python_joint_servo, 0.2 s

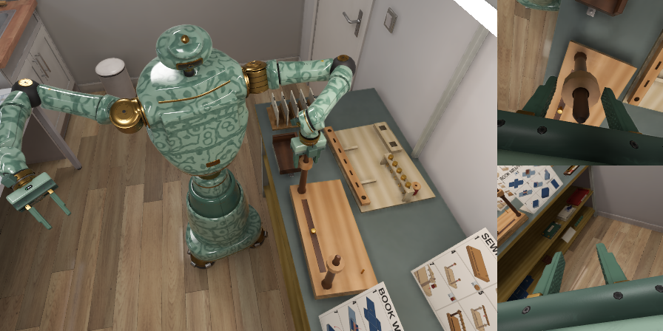R joints 64 126 -58 115 -43 49 -64, 363 -495 393, 77 36 -53, 42 -91 0, 46. L joints 113 68 -103 126 -117 108 -165, 372 292 235, 1 0 -100, 14 99 0, 64. Torso joints 377. Base. Camera 995 -153 1173, -58 21 -79, 39 92 -4
right.servo_j([1.115, 2.202, -1.010, 2.002, -0.746, 0.858, -1.118])
right.gripper.move(0.046)
left.servo_j([1.971, 1.183, -1.794, 2.204, -2.047, 1.882, -2.879])
left.gripper.move(0.064)
torso.move(0.377)
base.move(0.000, 0.000, 0.000)

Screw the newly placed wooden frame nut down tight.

left.servo_j([1.966, 1.188, -1.792, 2.208, -2.047, 1.873, -2.874])
